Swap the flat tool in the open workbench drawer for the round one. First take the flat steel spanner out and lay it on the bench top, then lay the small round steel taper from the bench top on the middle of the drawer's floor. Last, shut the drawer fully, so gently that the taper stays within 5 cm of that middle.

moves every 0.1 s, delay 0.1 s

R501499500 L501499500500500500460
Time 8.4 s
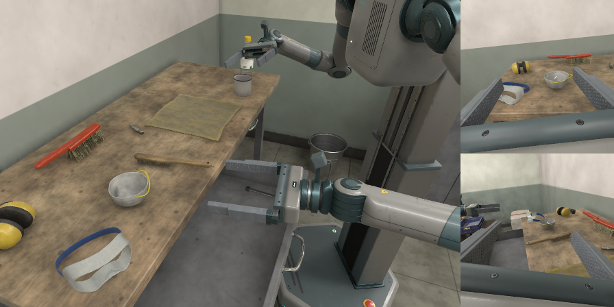C535 R508595524450509414417524551128e622617592 L493610377403507524524497597128e634591325

L502501503500500500460
L504505508500500500460
L508514519499501497460
L513524532498501493468
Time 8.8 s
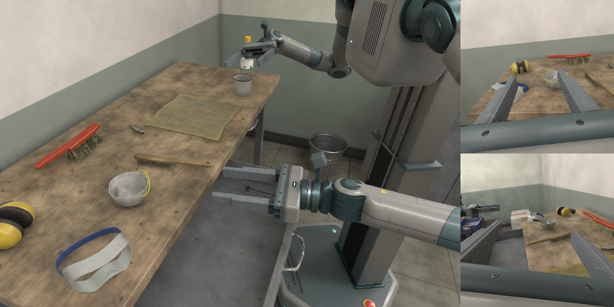C535 R508595524450509414417524551128e621617592 L494612379403508524524496597047e634592325

L517533543496502488500
L520540551495503484500
R501500501 L523545555494504481500
L524547557493505479500
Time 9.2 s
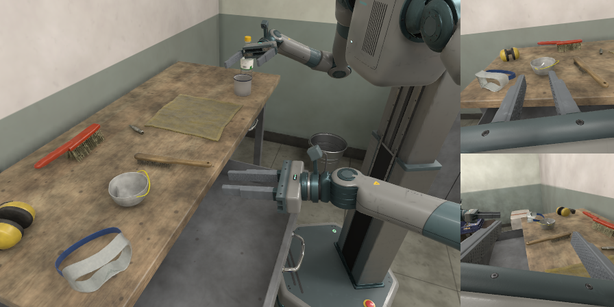C535 R508595524450509414417524551128e621617592 L499623394406522525525497597041e625590322

L525547558493505479500
L525547558492505479500
L525547559492505479500
L524546559492505479500
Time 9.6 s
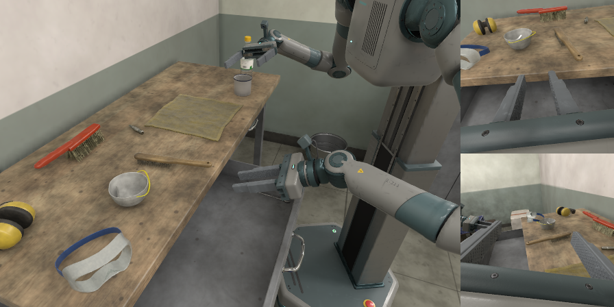C535 R508595524450509414417524551128e622617592 L507640414416547526529499596041e613596326

L523546559492505479500
L523546558492505479500
L523546558492505479500
L524546557492505479500e466540551
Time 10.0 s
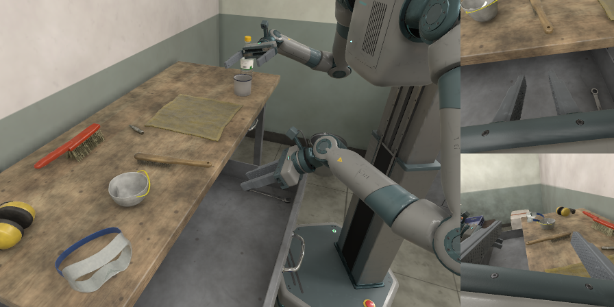C535 R508595524450509414417524551128e622617592 L513654430428564526533500594041e601609338

L524545557492505480500
L524546556492505480500
L523544554492504482500
L522541551493504484500
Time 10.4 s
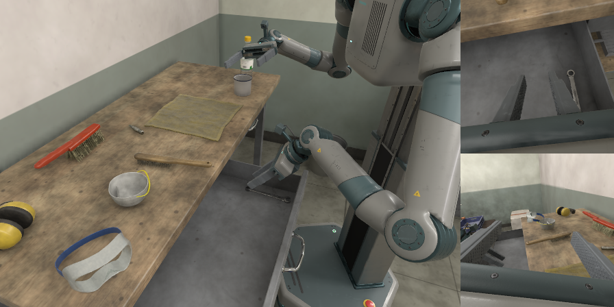C535 R508595525450509414417524551128e622617592 L520668448445580523538500593041e591621355

L518534543495503488500
L514525532
L509515520
hold
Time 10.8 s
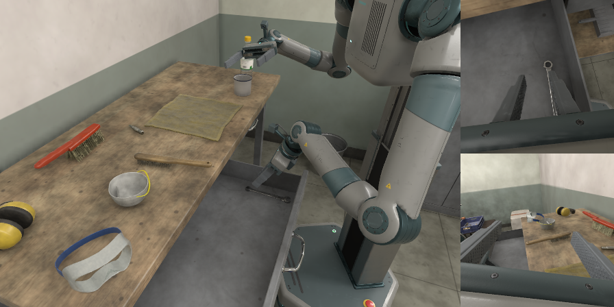C535 R508595525450509414417524551128e622617592 L525678460454586520540500592041e587627368

L503502503
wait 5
L501499499
hold
L502499499
hold
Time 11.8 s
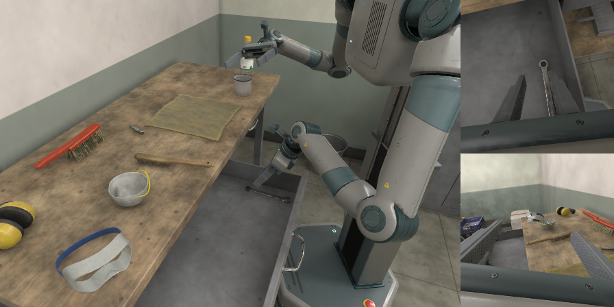C535 R508595525450509414417524551128e622617592 L525679461454587520540500591041e587627369

L501499499
L501499499
hold
L501502500
L502508502500499500500
L503519505
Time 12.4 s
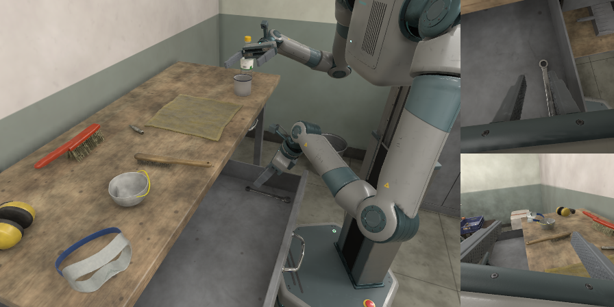C535 R508595525450509414417524551128e622617592 L525680461454587520540500592041e588627369

L505532508500498500500e512509513
L506537509e513510515
L505536509
L504527507500499500500
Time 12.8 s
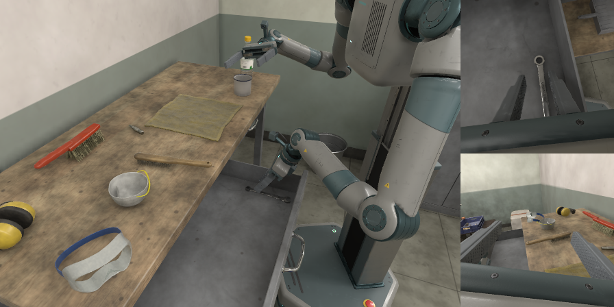C535 R508595525450509414417524551128e622617592 L526690464454587519539500592041e591630373

L503519504
L502510502
hold
L501501500
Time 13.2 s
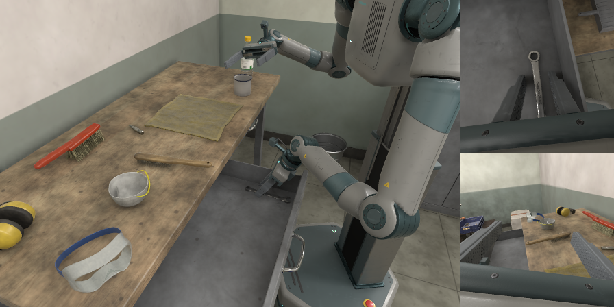C535 R508595525450509414417524551128e622617592 L527695465454587519538500592041e592631375

L501500500500500500460
L501500500500500500460
L501499499500500500479
hold
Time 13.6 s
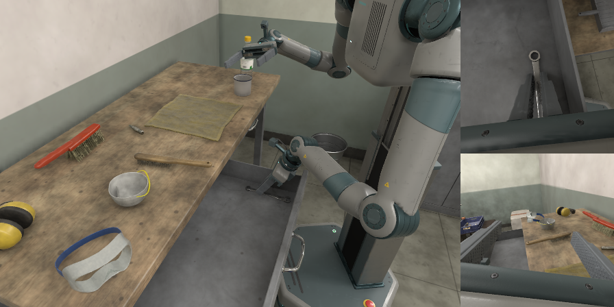C535 R508595525450509414417524551128e622617592 L527695465454587519538500592012e592631375

hold
L501497499
L501492499
L501483499
L502473499
L503464499
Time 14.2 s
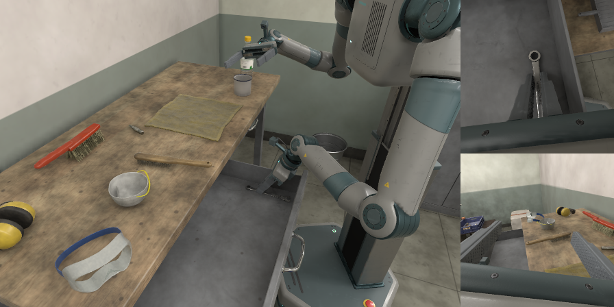C535 R508595525450509414417524551128e622617592 L527692465454587519538500592012e592630374

L504460498
L503463498
L503471498
L502482499
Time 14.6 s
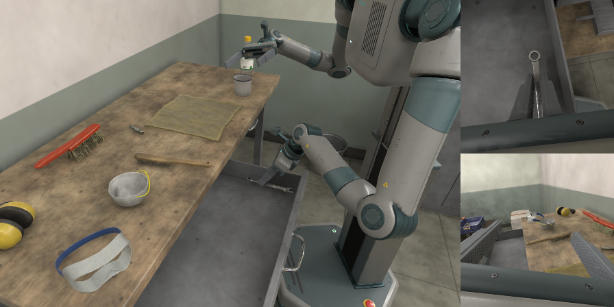C535 R508595525450509414417524550128e622617592 L528679465454587519538500592012e589630373

hold
L501496500
hold
hold
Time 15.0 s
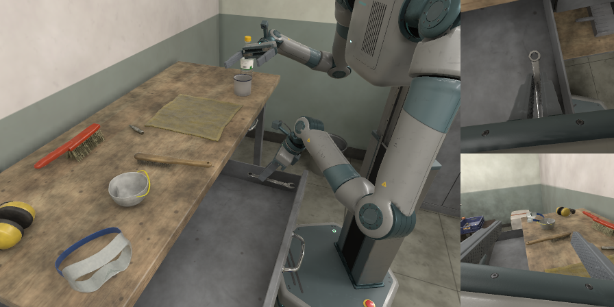C535 R508595525450509414417524551128e622617592 L528677465454587519538500592012e589629373

L501498499
L499492500e501500502
L497484501e497500503
L492470503
L486456504
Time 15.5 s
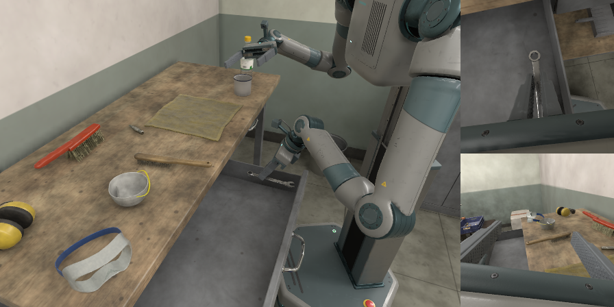C535 R508595525450509414417524551128e622617592 L528675465454587519538500592012e588629374

L479445507
L473440508
L468441511e454492526
L462446511e453490528
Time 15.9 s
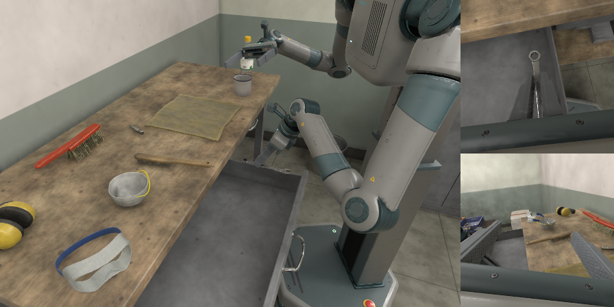C535 R508595525450509414417524551128e622617592 L521658467454587519538500592012e575627379

L458454513
L453462514
L448472515
L444481517e460483523
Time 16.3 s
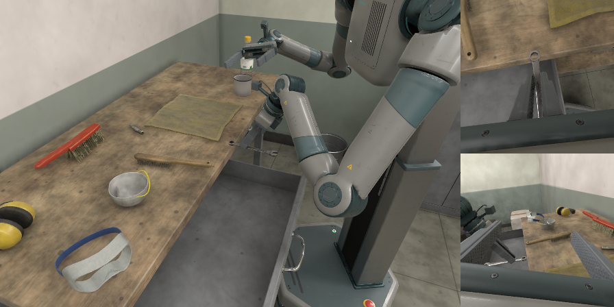C535 R508595525450509414417524551128e622617592 L507644471454587519538500592012e561623388

L439491518e465483523
L436499519e468484523
L434507518e470483522
L433512518e471483523
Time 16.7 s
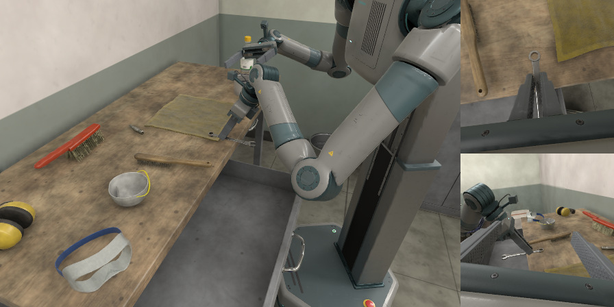C535 R508595525450509414417524551128e622617592 L485642478455587518538500592012e549618396

L433516519e473483525
L435519518e475483526
L443521515
L454522512
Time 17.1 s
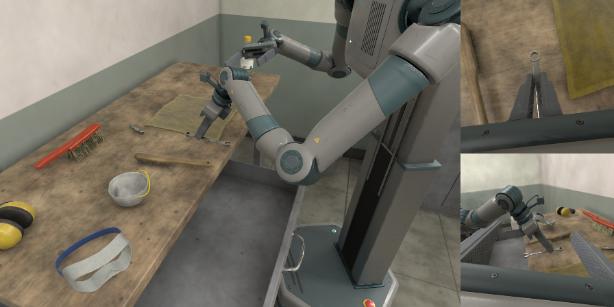C535 R508595525450509414417524551128e622617592 L466647483455587519538500592012e541612404

L469522507
L483520504
L493516501
L499511500
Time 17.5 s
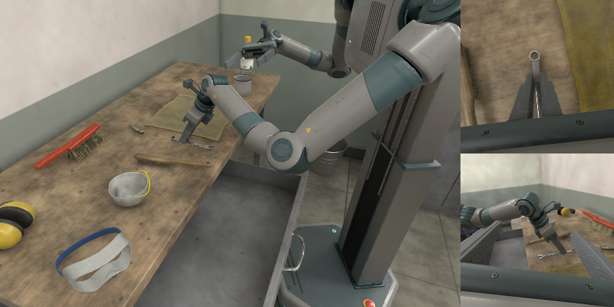C535 R508595525450509414417524551128e622617592 L455655486454587519538500592012e539610408

hold
L501503499500500500527
hold
hold
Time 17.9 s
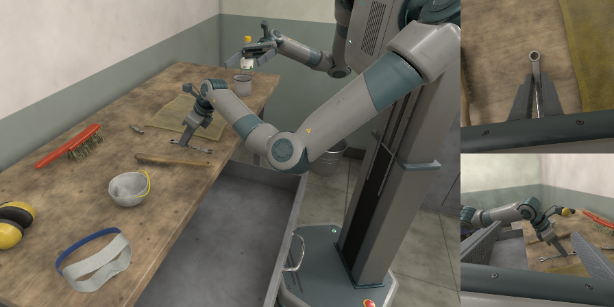C535 R508595525450509414417524551128e622617592 L455657486454587519538500592039e539611408

hold
hold
hold
R494500498500501500460 L501491499
R485500496501502500460 L500483497
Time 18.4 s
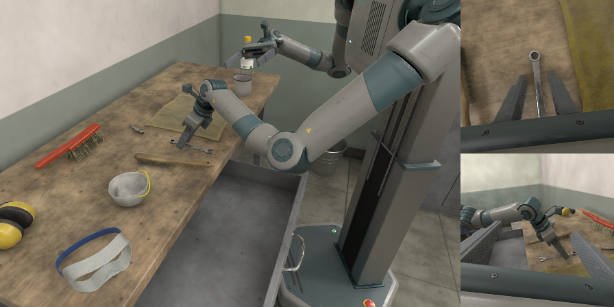C535 R507595525450509414417524551095e622617592 L455656486454587519538500592039e539611408

R468495493504506499460 L496469488501499501500
R453489491507511498460 L491460477e490489485
R442484490510517496463e442499513 L484452464501497502500
R437482490511520495500e433503503 L479450453501495502500
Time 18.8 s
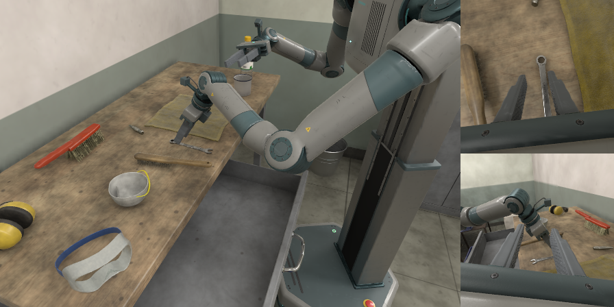C535 R493593522441517421425523562039e610617595 L452644479453586519536500593039e536608403

R436484493511523494500e427510488 L476451446501494503500
R436488495511524494500e424514474 L474452442501493504500
R437495497511524493500e424517463 L474455441501493504500
R439501499511524492500e425515456 L473455440501493504500
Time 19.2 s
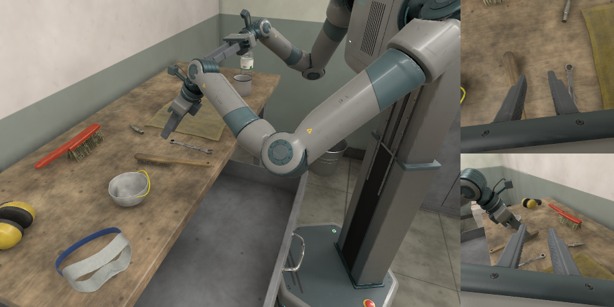C535 R475590520427528438441519578039e587621590 L445631464449584516530500595039e533602393

R442508500510524491500e429513451 L473457439501493504500
R444514501510525490500e435510448 L473456439501493504500
R448520501509524489500 L473457439501493504500
R452523500508523489500 L474458440501493504500
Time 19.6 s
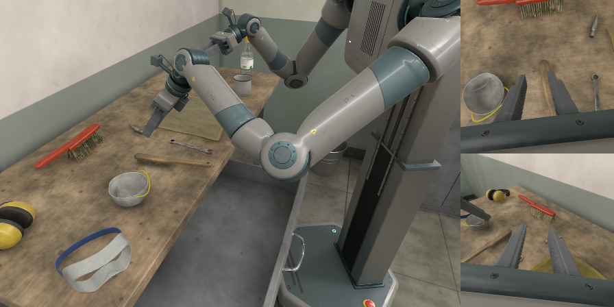C535 R456594520418542462464515592039e567624574 L436617445444582513523500597039e531596382

R464521500506519491500 L479467451500494503500
R475516498505514493500e471499470 L485475464500496502500
R482509496503509495500e472483511 L490482475500497501500
R486508498502508496500e469459554 L492484480500497501500
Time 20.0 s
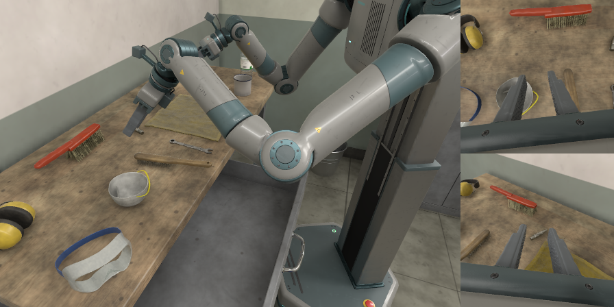C535 R446600519417551479482512598039e556624565 L430609431442580511518500598039e529590376

R487508497502507496500e460435581 L492485481500497502500
R488512501502507496500e456417587 L492486482
R488516503502508495500e452409574 L491485479500498502500
R487521507502509493500e454416551 L490484476500498501500
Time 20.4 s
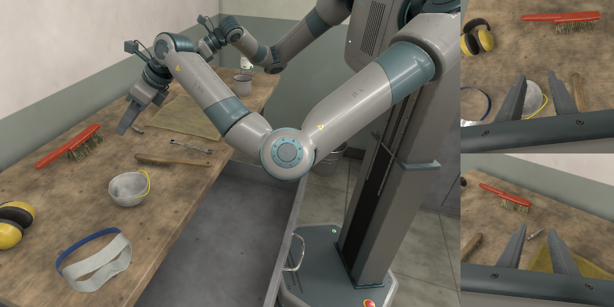C535 R441603518417554487491510599039e542602589 L427604425440580509515500599039e529588373

R485522506502511492500e460440522 L489482473500497501500
R484522504501511492500e467466498 L489481472500497501500
R480525501501514491500e468487477 L490482474
R476531498502517489500e467500460 L491483477
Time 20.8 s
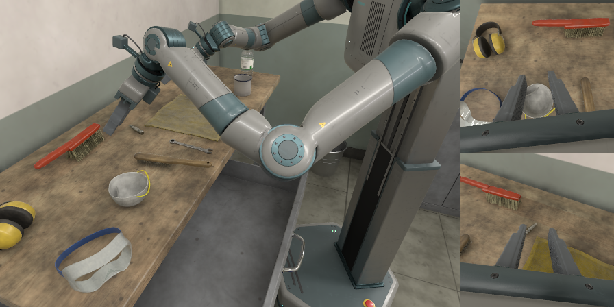C535 R436610520421561498504508600039e531587593 L423599417439579508513500599039e528584370

R472536495501520487500e464505448 L494488484500499501500
R472539492501521486500e461499445 L497493490
R473539490500522486500e458489445
R475537488499522486500e457480446
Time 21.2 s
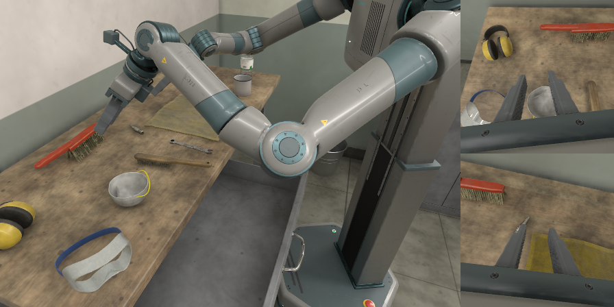C535 R426623518432572515527505596039e520587577 L421596413439579507512500599039e527582368

R476534486498523486500e458475444
R478531484497523486500e461472442
R476528481496522487500e463470438
R474524480495520488500e467471434
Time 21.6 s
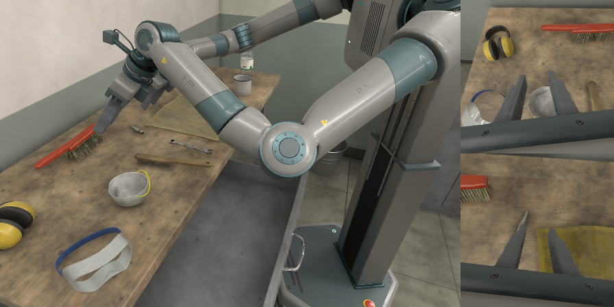C535 R418634513450582528551501586039e507579559 L421596413438578507512500599039e527582368

R474519482495516491500e476478438
R477513487
R485508493498505498500
R492503497
